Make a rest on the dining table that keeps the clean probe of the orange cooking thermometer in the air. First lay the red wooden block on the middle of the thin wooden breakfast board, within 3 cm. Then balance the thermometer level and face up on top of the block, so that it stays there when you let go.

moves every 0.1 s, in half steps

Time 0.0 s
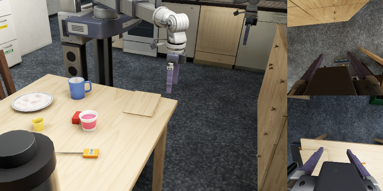C529 R530615478500600500465500406080e518552499 L653615634500600500465500406080e630552643

R499498502500500500480 L499498502
R486498503500506500500
R462498506500514500500
R431498510500526500500
R404498511500536500500
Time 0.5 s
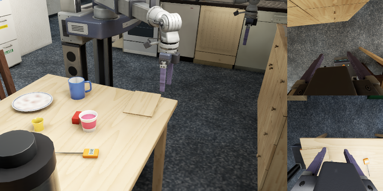C529 R524615478500600500457500410060e512552501 L653615634500600500465500406080e629552643

R390498511500542500500
R384498512500546500500
R386498513500546500500
R385498515500546500500
R386498513499544502500
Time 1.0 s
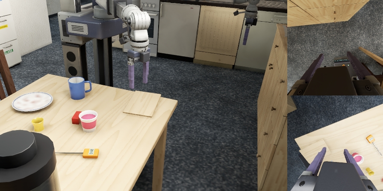C529 R495615482501600500425501433060e489552505 L653615634500600500465500406080e629552643

R384498512499544502500
R387498512499544502500
R384498512500546500500
R386498513500544500500
R385498515502544501500
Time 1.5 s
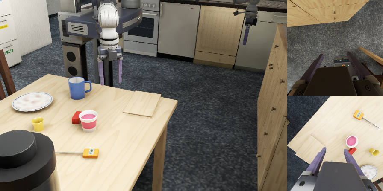C529 R470615484501600500408501461060e466552509 L653615634500600500465500406080e629552643

R386498513502544501500
R384498512499546502500
R387498512499544502500
R387498515499544502500
R399498512502540501500
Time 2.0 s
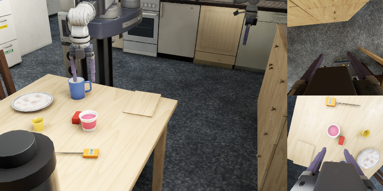C529 R441615488500600500400500501060e444552513 L653615634500600500465500406080e629552643

R416498512500532500500
R446498505500520500500
R473498504499510502500
hold
hold
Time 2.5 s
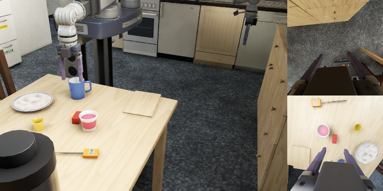C529 R431615489500600500401500513060e435552514 L653615634500600500465500406080e629552643

hold
hold
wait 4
R501506503e500508500 L502506501e500508500
R501518503e500522500 L502520501e500522500
R502536501e500538500 L502536501e500538500
